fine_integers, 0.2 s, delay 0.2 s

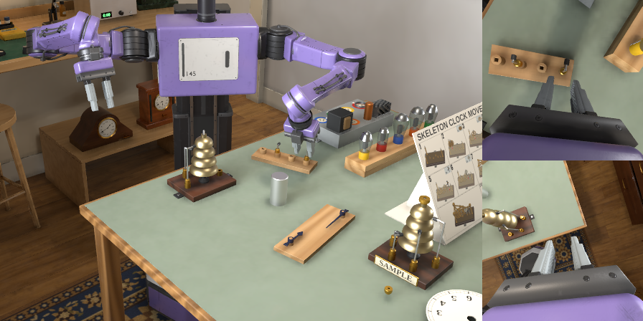R 496 -329 259, 38 16 -91, 39 -92 0, 34. L 468 257 78, -33 24 -91, 58 81 0, 34. Base. Camera 2053 -203 917, -87 15 -47, 15 99 3
49634,-32893,25933,-29301,-5984,-6268,3386,46834,25666,7778,-8381,-26041,-1765,3410,0,0,0

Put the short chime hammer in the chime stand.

49626,-32891,25922,-29300,-5982,-6261,3386,46422,25941,7170,-8385,-26047,-1773,3410,1,0,0
